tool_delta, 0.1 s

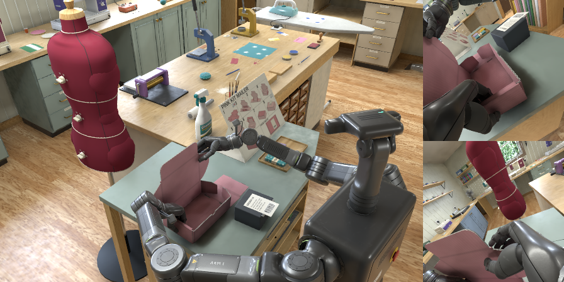R -74 876 1132, -67 36 -65, -70 -1 72, 24, tips 16 27 124, 21 66 125, 4 67 125, -13 68 122, -27 72 110. L -149 1049 920, 6 100 -5, -62 0 -78, 3, tips 16 -40 122, 23 -58 124, 4 -59 124, -12 -60 120, -27 -59 109. Base. Camera 1920, -1 58 82, 100 2 0

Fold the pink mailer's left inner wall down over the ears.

R490509467515502496504t499498500i500502500m500502500r500502499l500500499 L499500500500500500497t502472486i498516493m500509495r500501499l500501500 B500500500
